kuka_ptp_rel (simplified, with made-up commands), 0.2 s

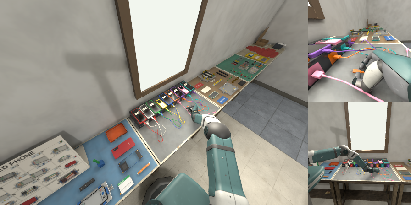R joints -39 80 64 -22 60, 647 514 -2, 9 73 -68, 100 -9 3, 6, tips 19 32 106, 18 62 107, 6 44 72. Torso joints 698. Base. Head 52 50. Camera -13 233 825, 40 51 -77, 79 -62 0

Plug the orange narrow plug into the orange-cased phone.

PTP_REL {A1 -0.25, A2 -0.19, A3 0.13, A4 1.71, A5 -0.45}
GRIP(9.3)
SET_thumb({thumb_x -1.6, thumb_y -0.6, thumb_z 0.0})
SET_middle({middle_x -1.0, middle_y -0.3, middle_z 2.1})
